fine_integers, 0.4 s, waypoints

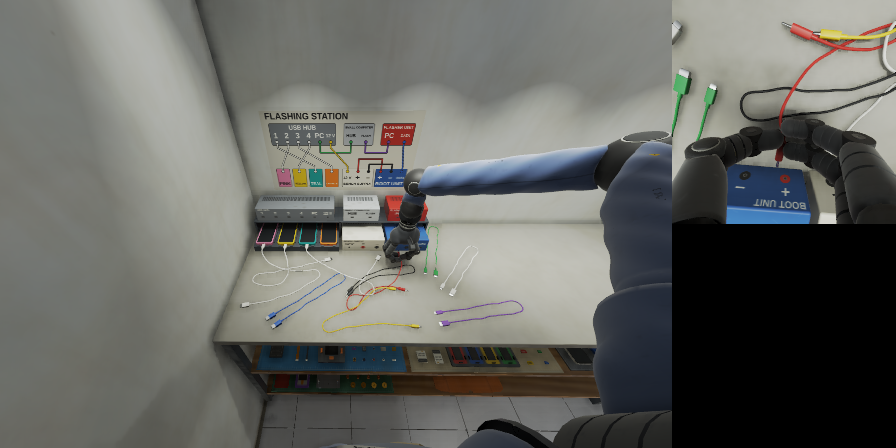R 716 -372 37, -1 0 -100, 13 99 -1, 0, tips 0 -12 159, 15 6 158, -15 10 160. Base. Camera 141 -20 756, 75 -11 -65, -15 -99 0
71576,-37184,3716,-2026,-31215,69,0,0,-1222,15850,1517,556,15850,-1517,983,16002,0,0,0

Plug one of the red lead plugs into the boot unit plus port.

72718,-36540,3145,-438,-31323,63,0,0,-345,15300,1517,180,15544,-1517,169,15568,4,3,4
